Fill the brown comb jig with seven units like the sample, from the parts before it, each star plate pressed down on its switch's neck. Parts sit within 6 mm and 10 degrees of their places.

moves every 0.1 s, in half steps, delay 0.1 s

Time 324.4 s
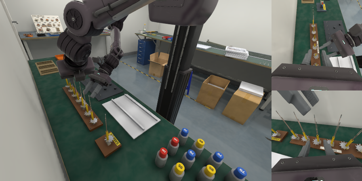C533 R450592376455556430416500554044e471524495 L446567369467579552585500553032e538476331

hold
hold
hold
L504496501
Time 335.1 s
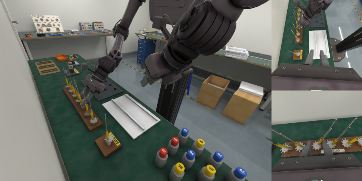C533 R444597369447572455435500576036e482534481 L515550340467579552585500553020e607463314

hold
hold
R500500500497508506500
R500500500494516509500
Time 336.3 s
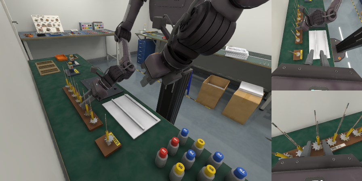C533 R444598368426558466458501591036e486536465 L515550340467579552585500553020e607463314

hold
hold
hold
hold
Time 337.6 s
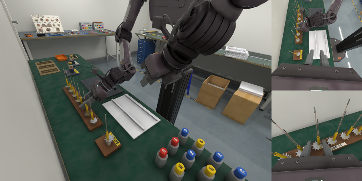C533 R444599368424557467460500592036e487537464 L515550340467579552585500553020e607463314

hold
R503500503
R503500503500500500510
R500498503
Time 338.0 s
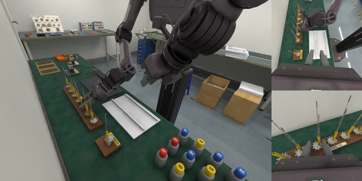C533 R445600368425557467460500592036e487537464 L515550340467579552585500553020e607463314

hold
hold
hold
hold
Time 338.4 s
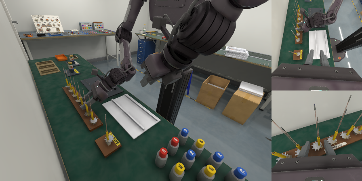C533 R444600368425557467460500592046e487537464 L515550340467579552585500553020e607463314

hold
hold
R501492504500496497500
R503486506503490494500
R500488506507482490500
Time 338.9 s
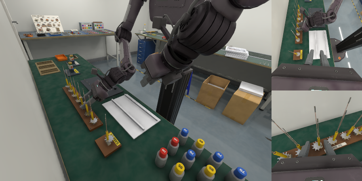C533 R445599368426558466458501591046e487537465 L515550340467579552585500553020e607463314

R497492506508476486500
R496496507510472484500
R496500507510472484500
R496500504507480487500
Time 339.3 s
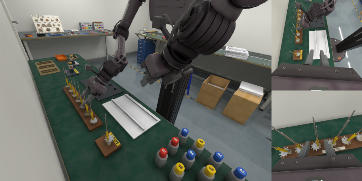C533 R444598369440568458442499581046e482535476 L515550340467579552585500553020e607463314

R499500504506488491500
R500500503503494497500
hold
hold
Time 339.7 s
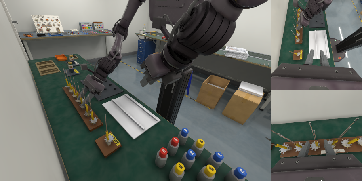C533 R443598369447572456436499576046e481534480 L515550340467579552585500553020e607463314

R500498503500500500472
hold
hold
hold
hold
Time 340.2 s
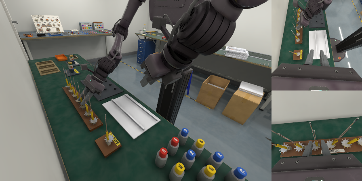C533 R443598369447572456435499576021e481534480 L515550340467579552585500553020e607463314

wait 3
R500504500
R500510500499500499500
R500508503e510504496
R500504503
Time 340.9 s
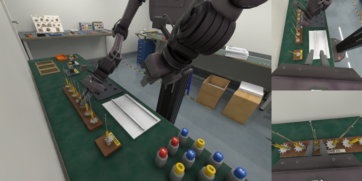C533 R443599369447572456435500576018e481534479 L515550340467579552585500553020e607463314

R500502503
hold
hold
R500498503500500500489
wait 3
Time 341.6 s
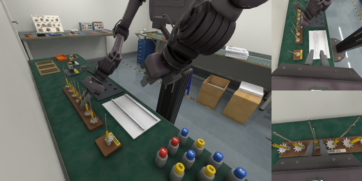C533 R443600369447572455435500576018e482534479 L515550340467579552585500553020e607462314

hold
hold
hold
R501504504
R501512504
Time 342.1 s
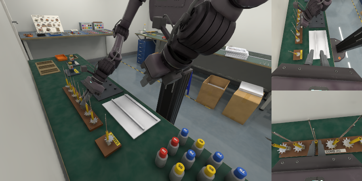C533 R443600369447572455435500576007e482534479 L515550340467579552585500553020e607462314

R504520507
R506528508
R507534510
R507536510
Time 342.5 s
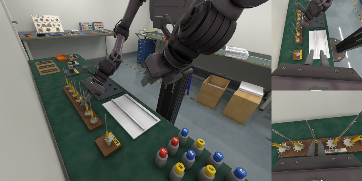C533 R444601369446571454436501577007e482534479 L515550340467579552585500553020e607462314

hold
R504536510
R504536510
R504536510507498496500
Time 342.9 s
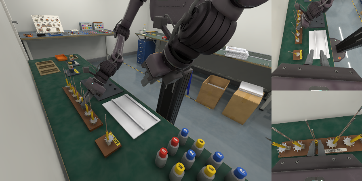C533 R444601369445570453436501577008e482534479 L515550340467579552585500553020e607462314

hold
R503526508
R503516508
R503506506
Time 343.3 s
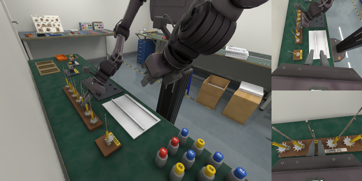C533 R444601369446570454436501577007e482534479 L515550340467579552585500553020e607462314

R501498504503500497511
R501498504
R501498504
hold
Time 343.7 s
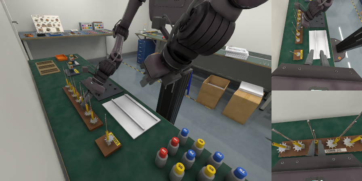C533 R444601369447571455435500576007e482534479 L515550340467579552585500553020e607463314

R503496503
R509488508
R518478518
R533462535
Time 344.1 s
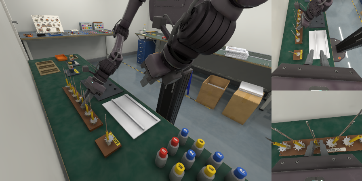C533 R444600369447572455435500576018e482534480 L515550340467579552585500553020e607462314

R547448549500500500540
R551444562500500500540e496482558
R550448569500500500540
R549450570500500500540
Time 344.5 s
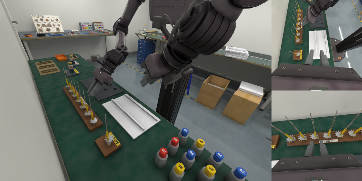C533 R454589380447572455435500576018e480531491 L515550340467579552585500553020e607462314

R543454565500500500540
R533466549500500500540
R521478532501500501540
R510490515501500501540
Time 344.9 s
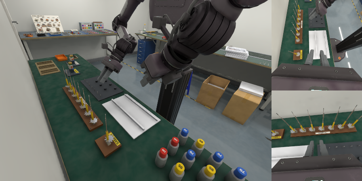C533 R463580393448572455435501576018e477525502 L515550340467579552585500553020e607462314

R501498504500500500528
R501500501
hold
hold
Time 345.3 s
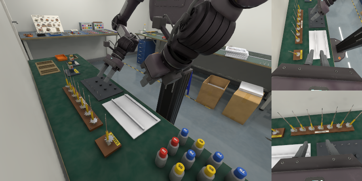C533 R464579395448572455435500576060e477524503 L515550340467579552585500553020e607462314

hold
hold
hold
hold
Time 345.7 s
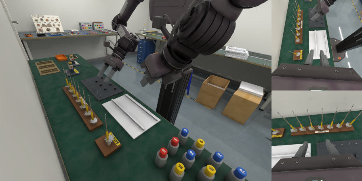C533 R464579395448572455435500576060e477524503 L515550340467579552585500553020e607462314

hold
hold
hold
hold
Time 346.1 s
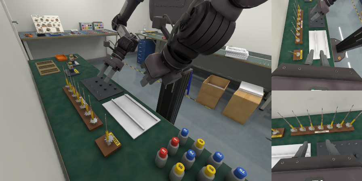C533 R464579395447572455435500576060e477524502 L515550340467579552585500553020e607462314

done
